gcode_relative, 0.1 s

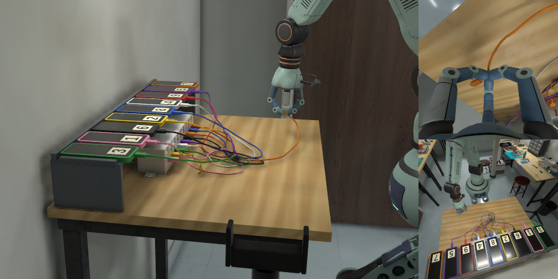R 333 -212 65, 4 -5 -100, 85 52 1, 0, tips 0 -8 132, 7 4 132, -6 4 132. Base. Camera 321 1302 474, 15 -94 -31, -99 -16 1

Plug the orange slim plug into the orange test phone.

G91 G1 X8.3 Y-6.4 Z7.6 A0.1 B-0.4 C4.2 S9.0
